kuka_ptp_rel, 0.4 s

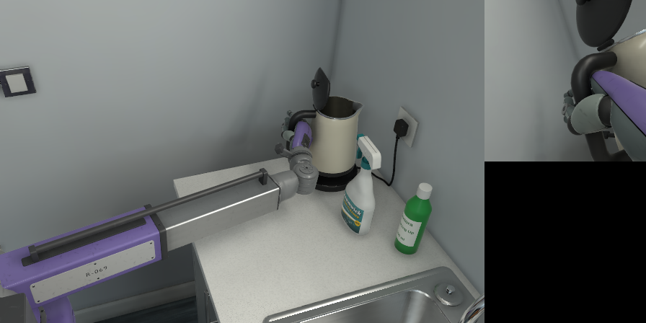R joints 78 88 282 95 -63 -38, 433 -775 163, 92 26 -29, 38 -79 48, 0, tips 22 68 104, 20 92 122, 4 52 121, -12 91 120, -26 90 104. Torso joints 595. Camera -654 -288 1005, 73 -25 -64, -31 -95 1

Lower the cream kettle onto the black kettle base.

PTP_REL {A1 -0.05, A2 -0.05, A3 -0.7, A4 0.16, A5 0.11, A6 -0.81}
